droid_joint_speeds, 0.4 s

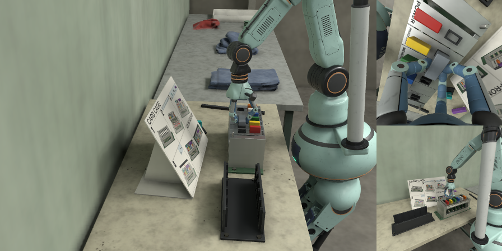R joints -20 4 129 3 43 18, 302 132 1001, -6 6 -100, 100 -1 -6, 16, tips 0 -24 144, 5 11 139, -4 11 138. Torso joints 284. Base. Camera 378 1618 1668, 7 -90 -42, -100 -8 1

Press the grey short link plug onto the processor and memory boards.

[0.00, -0.07, -0.02, 0.00, 0.09, 0.01, 0.73, 0.000, 0.000, 0.000, -0.002, 0.000, 0.000, 0.000, 0.000, 0.000, 0.001, 0.000, 0.000, 0.000]
